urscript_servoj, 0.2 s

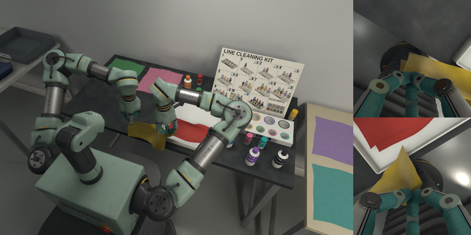R joints 113 28 -89 119 -105 116 24, 375 -99 153, 0 -7 -100, -87 -49 3, 0, tips 0 -9 145, 5 4 143, -6 5 143. L joints 120 24 -98 117 -97 104 26, 377 79 152, 0 8 -100, 86 -50 -4, 1, tips 0 3 147, 5 -6 148, -12 -8 146. Torso joints 240. Base. Camera -173 -342 946, 61 22 -76, 35 -94 0
servoj([1.9695, 0.4872, -1.5505, 2.0845, -1.8390, 2.0216, 0.4171]) # right
rq_move(255) # right
set_thumb([0.000, -0.009, 0.145]) # right
set_index([0.005, 0.004, 0.143]) # right
set_middle([-0.006, 0.005, 0.143]) # right
servoj([2.0957, 0.4165, -1.7140, 2.0447, -1.6885, 1.8234, 0.4612]) # left
rq_move(254) # left
set_thumb([0.000, 0.003, 0.147]) # left
set_index([0.005, -0.006, 0.148]) # left
set_middle([-0.012, -0.008, 0.146]) # left
set_torso([0.240])
set_base([0.000, 0.000, 0.0000])

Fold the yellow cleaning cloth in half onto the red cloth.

servoj([1.9887, 0.6158, -1.5658, 2.1673, -1.8345, 2.0341, 0.3617]) # right
rq_move(254) # right
set_thumb([0.000, 0.002, 0.139]) # right
set_index([-0.007, -0.004, 0.135]) # right
set_middle([0.005, -0.003, 0.135]) # right
servoj([2.0740, 0.2962, -1.6755, 2.0013, -1.6770, 1.8083, 0.5520]) # left
rq_move(237) # left
set_thumb([0.000, -0.014, 0.137]) # left
set_index([-0.017, 0.010, 0.131]) # left
set_middle([0.005, 0.003, 0.135]) # left
set_base([0.000, 0.000, 0.0001])
